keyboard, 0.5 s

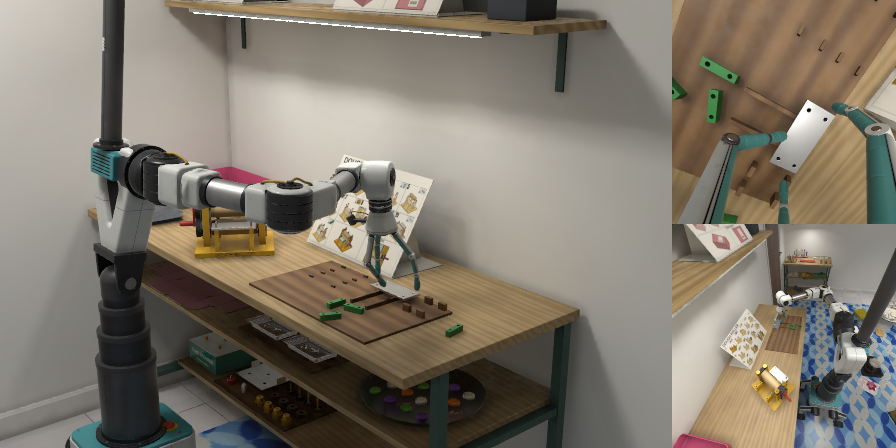R 119 812 2106, 6 100 4, 79 -7 61, 105, tips 0 -1 197, 76 44 200, -76 43 200. Base. Camera 1663, 0 29 96, 100 1 0

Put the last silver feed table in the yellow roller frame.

> d2 f21 w2
